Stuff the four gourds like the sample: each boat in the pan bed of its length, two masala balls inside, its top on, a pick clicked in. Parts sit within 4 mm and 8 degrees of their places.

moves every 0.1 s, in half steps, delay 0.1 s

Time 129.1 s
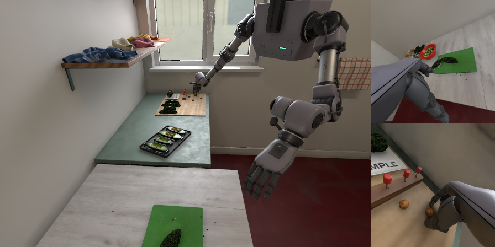C528 R519659699500600500482500598018t515523625i522570626m505544574r489540566l473538559e578559638 L556606360500600500586500551096t515512623i526395624m505394625r484394622l460398603e634579425

Rt500503500i500498500
Rt500506500i500495500
Ri500495500
Rt500505500i500494500
Rt500505500i500494500
Rt500505500i500494500
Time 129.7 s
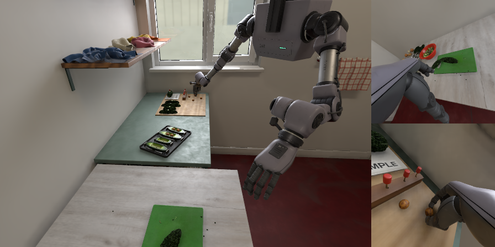C528 R519659699500600500482500598009t515530625i522564626m505544574r489540566l473538559e578559638 L556606360500600500586500551096t515512623i526395624m505394625r484394622l460398603e634579425

Rt500503499i500497499
Rt501507497i500493497m500500499r500500499l500500499
Rt501511496i499489496m500500497r500500497l500500497
Rt502512496i499489496
R500496500m500500497r500500497l500500498
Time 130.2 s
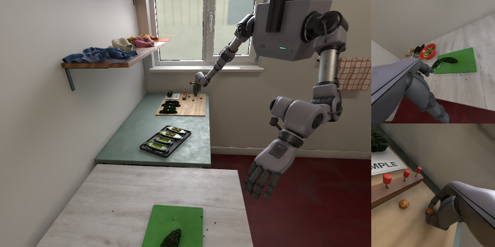C528 R519659699500600500482500598006t514532624i522561625m505544572r489540564l473538557e578559638 L556606360500600500586500551096t515512623i526395624m505394625r484394622l460398603e634579425

R500480500t503511497m500500497r500500497l500500498
R498462499m500500497l500500498
R492442483m500500497r500500497l500500498
R484434457
R474444419498496499500m500500497r500501497l500501498
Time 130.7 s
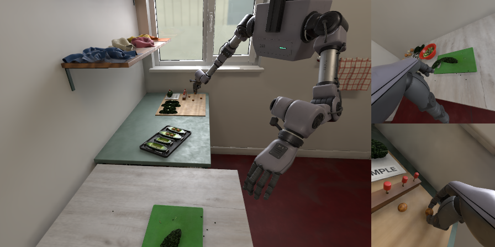C528 R518650696500600501482499598005t514532624i522561625m505544567r489540559l473538554e578543648 L556606360500600500586500551096t515512623i526395624m505394625r484394622l460398603e634579425

R468462391498494499500
R464478375498492499500m500500497r500501498l500501498
R463490372498490499500
R461496371498488499500
R460498373498488499500t504511497i499489496m500501499r500501499l500501499
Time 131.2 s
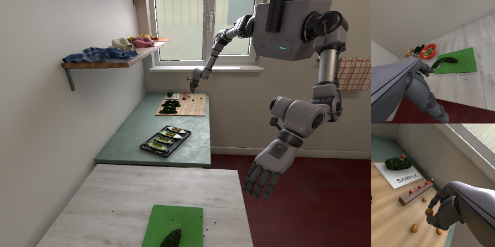C528 R510642668500600501476499597005t514532624i522561625m505544564r488542556l473539552e570533650 L556606360500600500586500551096t515512623i526395624m505394625r484394622l460398603e634579425

R460500373498486499500
R461500376499484502500
R463502377499484502500
R463502377500482500500
R461502376500482500500
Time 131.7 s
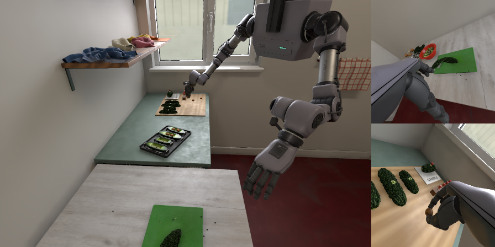C528 R500642636500600500464500593006t515532624i522561625m505545563r488543556l472540551e579561638 L556606360500600500586500551096t515512623i526395624m505394625r484394622l460398603e634579425

R460502373499480502500
R463502377499478502500
R461502376500476500500
R461500376500476500500
R462500374500476500500
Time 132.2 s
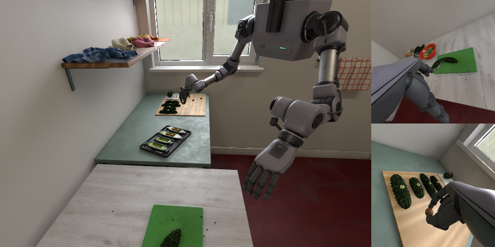C528 R489642603500600500446500584006t515532624i522561625m505545563r488543556l472540551e579585609 L556606360500600500586500551096t515512623i526395624m505394625r484394622l460398603e634579425

R463502377500476500500
R461502376499474502500
R461500376499472502500
R464500378500472500500
R464500378500470500500
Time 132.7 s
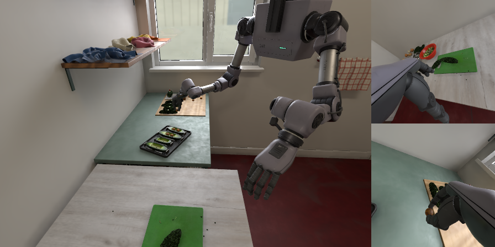C528 R479642570500600501428500569006t515532624i522561625m505545563r488543556l472540551e574593579 L556606360500600500586500551096t515512623i526395624m505394625r484394622l460398603e634579425

R461500376499468502500
R462500378499468502500
R461500376499468502500
R463502379498468499500
R463502377498466499500
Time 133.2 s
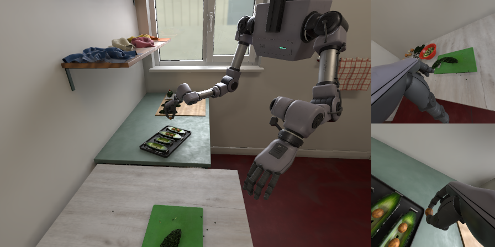C528 R469642538500600501411499546006t515532624i522561625m505545563r488543556l472540551e566591555 L556606360500600500586500551096t515512623i526395624m505394625r484394622l460398603e634579425

R461504376499464502500
R463506379499464502500
R468514394499468502500
R473518413497472501500
R482528445498480499500
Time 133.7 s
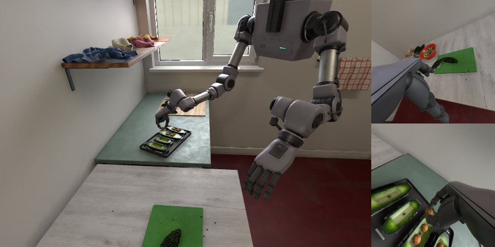C528 R460644508500600501401500517006t515532624i522561625m505545563r488543556l472540551e555581538 L556606360500600500586500551096t515512623i526395624m505394625r484394622l460398603e634579425

R492532474498490499500
R499524495499496502500
hold
hold
R499502502
